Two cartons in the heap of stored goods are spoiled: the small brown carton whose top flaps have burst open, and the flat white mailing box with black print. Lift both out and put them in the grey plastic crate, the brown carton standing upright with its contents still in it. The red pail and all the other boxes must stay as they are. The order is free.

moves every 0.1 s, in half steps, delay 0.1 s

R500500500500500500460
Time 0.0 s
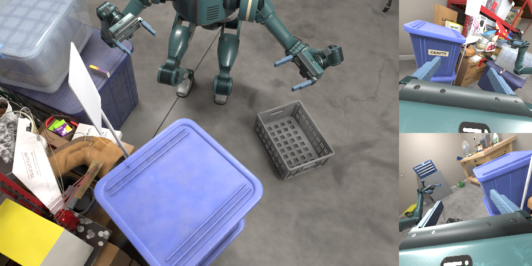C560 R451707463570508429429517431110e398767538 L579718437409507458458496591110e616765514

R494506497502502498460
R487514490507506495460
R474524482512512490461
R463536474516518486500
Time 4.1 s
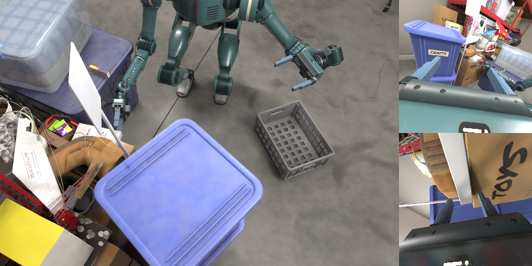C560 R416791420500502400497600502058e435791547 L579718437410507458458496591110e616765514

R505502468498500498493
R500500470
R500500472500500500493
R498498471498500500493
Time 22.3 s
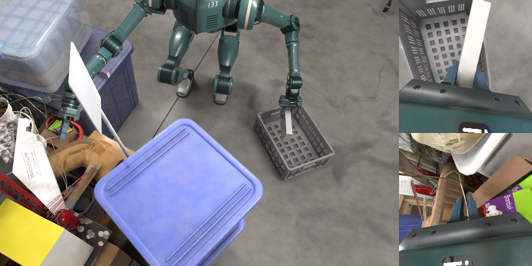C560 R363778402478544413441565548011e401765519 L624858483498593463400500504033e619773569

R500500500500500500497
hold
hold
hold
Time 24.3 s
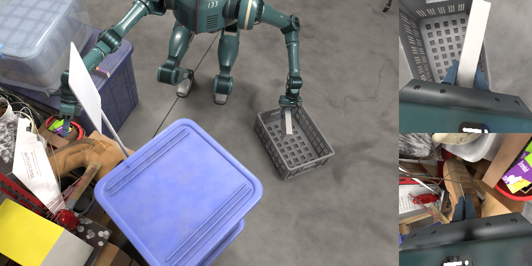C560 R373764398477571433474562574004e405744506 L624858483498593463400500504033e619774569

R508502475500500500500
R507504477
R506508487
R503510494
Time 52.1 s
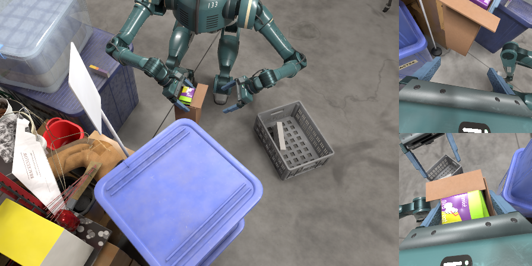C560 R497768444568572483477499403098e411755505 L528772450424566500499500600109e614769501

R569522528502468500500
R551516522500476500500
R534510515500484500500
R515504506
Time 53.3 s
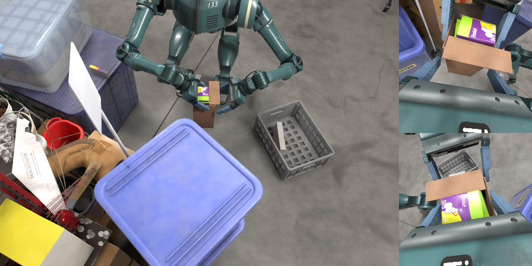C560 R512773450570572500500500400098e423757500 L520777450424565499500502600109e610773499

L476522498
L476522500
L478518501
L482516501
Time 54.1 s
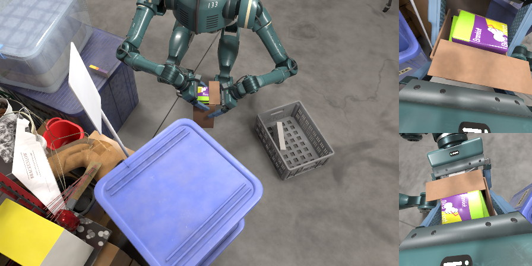C560 R512773450570572500500500400098e423757500 L513782450424565499500502600109e606776498

hold
L500500500500500500496
L502500500500500500496
L502500500500500500496
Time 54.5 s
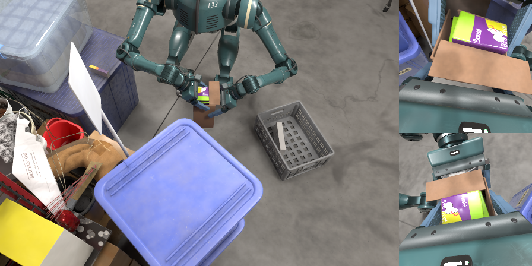C560 R512773450570572500500500400098e423757500 L513782450424565499500502600101e605776498

L500500500500500500496
L500500500500500500496
L500500502500500500496
hold
hold
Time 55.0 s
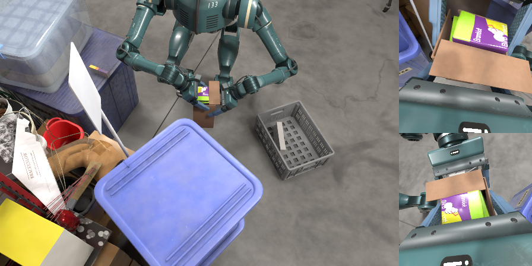C560 R512773450570572500500500400098e423757500 L513782450424565499500502600099e606776498

R500498500500500500511 L500500500
hold
hold
hold
R498500500 L500494500500500502505
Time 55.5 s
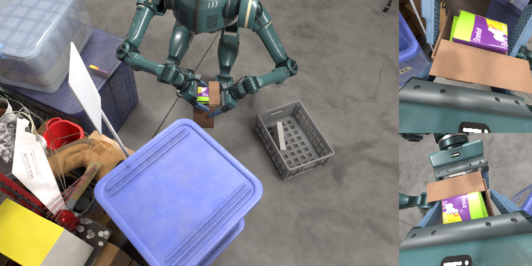C560 R512773450570572500500500400109e423757500 L513783450424566499501502600098e606776498

R488490500
R476478500 L502498500
R465464501 L514510500
R458456500 L529524498500498500500
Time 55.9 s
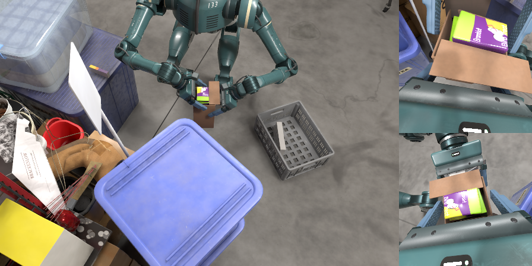C560 R508770450570572500500500400109e422756500 L514783450424565499501502600098e606776498

R455454502 L547534499500492500500
R457456502 L559538499500484502500e542502557
R464462501 L567538498500474502500
R474472500 L571538496500466500500
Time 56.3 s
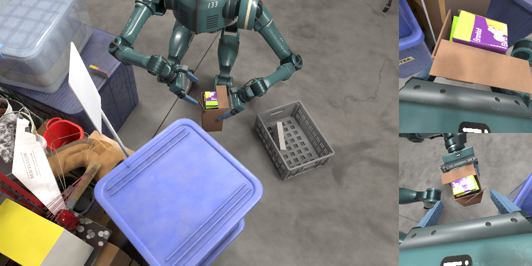C560 R499760450570572500500500400109e416751501 L525791450425565492491502600098e613776507

R486484500 L574536495500464500500
L574536495500464500500
L573536497502464500500e534482570
L573536497502464502500e524488568
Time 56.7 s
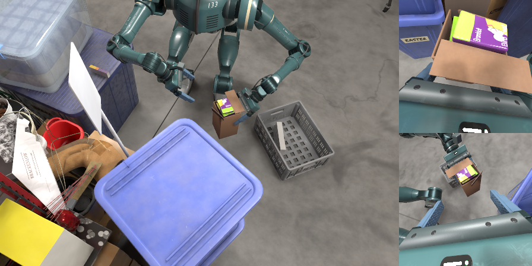C560 R496757450570572500500500400109e414749501 L541800449430566472464502593098e624772522

L575538499500464502500e518492567
L575538499500464500500e512496567
L575534501500462500500e502504567
L576534503500462500500
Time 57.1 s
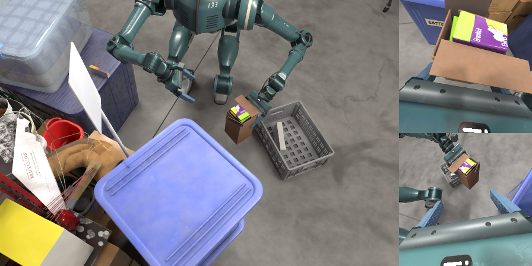C560 R496757450570572500500500400109e414749501 L558808448440566454439501580098e628770537

L576534505500464502500
L578532507500464502500
L579532510500464500500
L581530514500464500500
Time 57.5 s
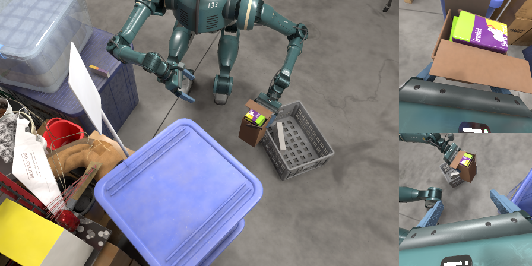C560 R496757450570572500500500400109e414749501 L575816450456566439419500559098e626772552

L581528516500464502500
L580528518498464502500
L584528520498462500500
L586526523500462500500
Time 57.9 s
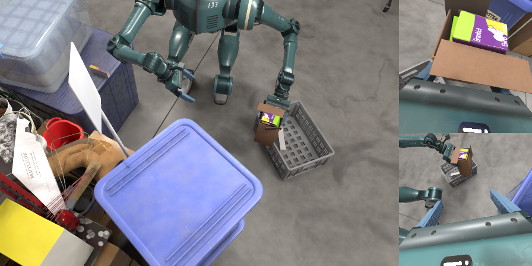C560 R496757450570572500500500400109e414749501 L594823454474566429406500534098e620776564

L585522525500464500500
L585524529500464500500
L586522531498464500500
L588522531498464500500
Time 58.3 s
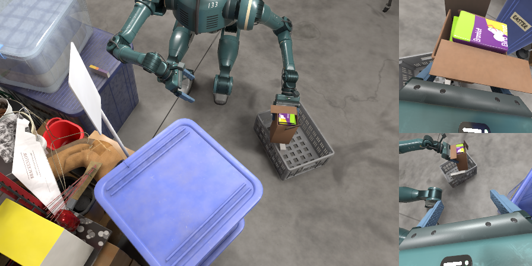C560 R496757450570572500500500400109e414749501 L616830461498566425400501503098e609781575

L586520533498462502500
L586520533498462500500
L586522533500464500500
L584526531500464500500
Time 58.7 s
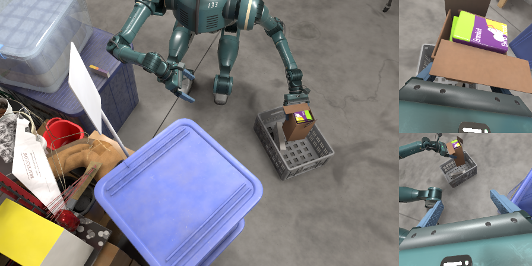C560 R496757450570572500500500400109e414749501 L633834467517566427403500478098e602785578

L579542530498464500500
L565562526498466500500
L540582516498470498500e453542463
L517596507498476498500e452540455
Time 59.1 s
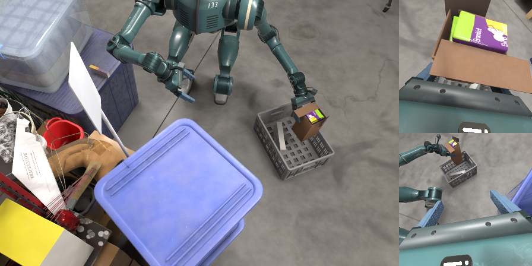C560 R496757450570572500500500400109e414749501 L649846474536566434412500452098e594792574

L504600503498482500500e472528457
L500596502500488500500e498516461
L500590500500494498500e512508461
L500584500e511508455
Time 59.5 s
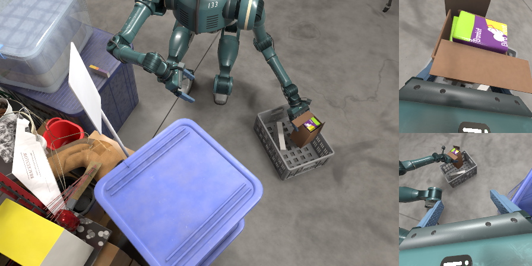C560 R496757450570572500500500400109e414749501 L650869475544566439419500441098e588799564

L500572500e509508455
L500562500e511506455
L502552500e512502457
L502544502e516498460
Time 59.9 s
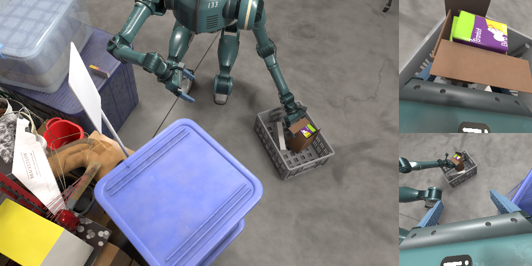C560 R496757450570572500500500400109e414749501 L650885474544566439419500442098e591800554

L502536502e520494462
L504528503e519494464
L504514503e511496477
L502502500e503498494
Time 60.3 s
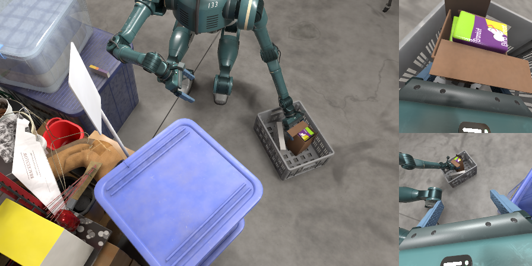C560 R496757450570572500500500400109e414749501 L650894475543566439419500442098e595799545

Le498500502
hold
hold
hold
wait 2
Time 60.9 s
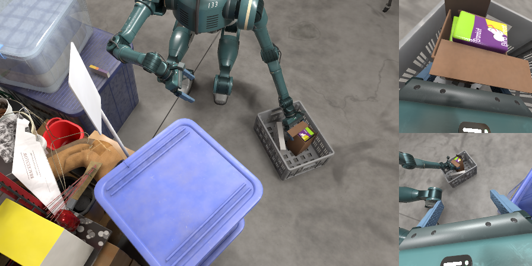C560 R496757450570572500500500400109e414749501 L650894474543566439419500442098e596799544

R500502500 L498496500
hold
L500496500498500498500
hold
hold
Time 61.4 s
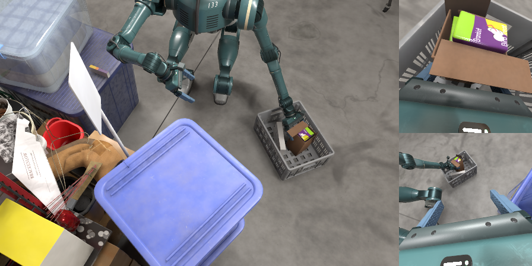C560 R497757450570572500500500400109e414749501 L650893475544566439419500442098e595799544

L500500500
L500504500
L500508500e510496487
L502510502e511496483
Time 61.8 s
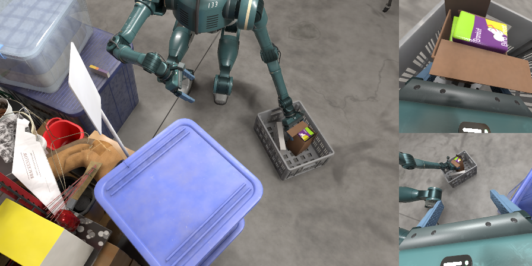C560 R497757450570572500500500400109e414749501 L650894474544565438419500442098e596799543

L500500500502500500500e495502503
Le489506506
L500500502
hold
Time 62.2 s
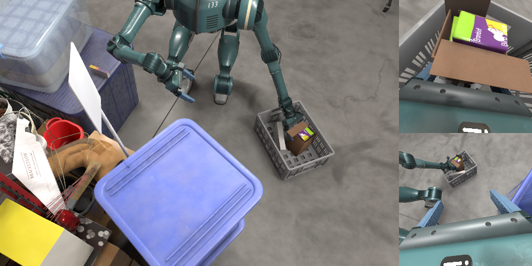C560 R496757450570572500500500400109e414749501 L650894474544565438419499441098e596799543

hold
hold
L500500502502500500512
hold
hold
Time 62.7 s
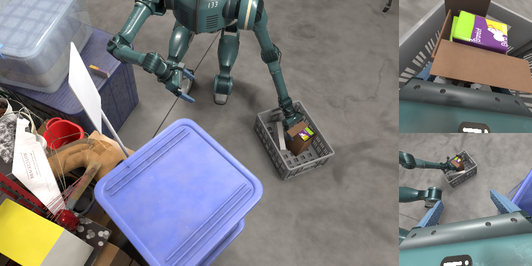C560 R496757450570572500500500400109e414749501 L650894474544565438419499442100e596799543

hold
hold
hold
L502500500e506496499
Le510494497
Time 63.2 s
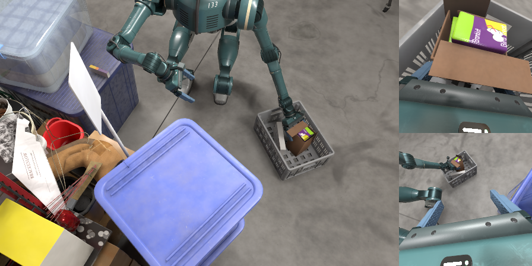C560 R496757450570572500500500400109e414749501 L650894475544566439419500442110e596799544

L502500500500500498500e512494500
Le512494500
L502500500e512492500
Le514490498
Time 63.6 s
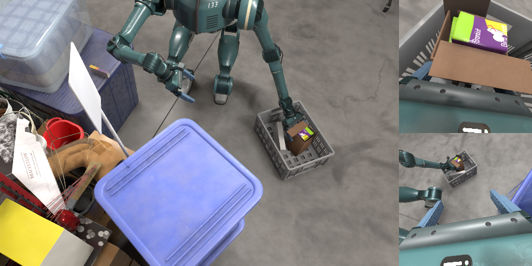C560 R496757450570572500500500400109e414749501 L650894474544566439419500442110e599797543

Le514490498
L502498502e517490496
L502498500e517488494
Le517488492
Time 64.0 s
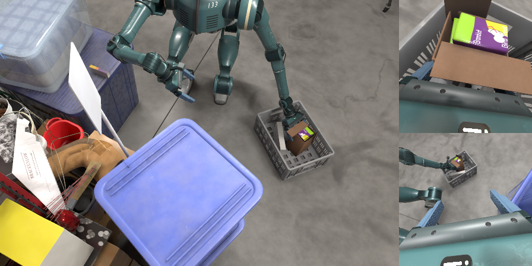C560 R496757450570572500500500400109e414749501 L650894475544566439419500442110e603795542

L502500498e518488490
Le518488488
L502498500e518488488
L502498500500500498500e516486486
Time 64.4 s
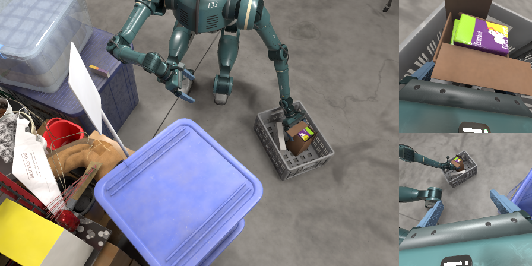C560 R496757450570572500500500400109e414749501 L650894474544566439419499442110e606793540

Le516488484
L502498498e515488482
Le513488482
Le511488481
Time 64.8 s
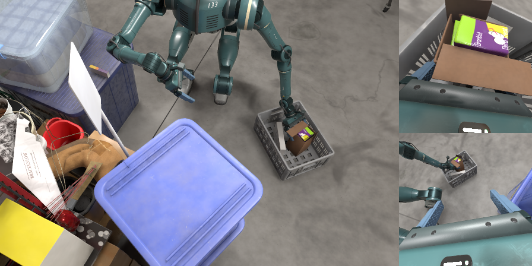C560 R496757450570572500500500400109e414749501 L650894474544566439419500442110e609790537

L499494504e518486490
L492486513e529478512
L484478524
L480472529
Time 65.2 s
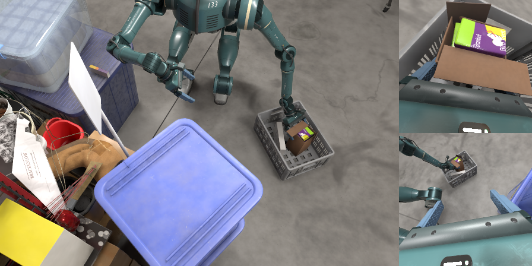C560 R497757450570572500500500400109e414749501 L649892476544566439419500442110e613787536

L477466531
L473462534
L470458538
L470452540
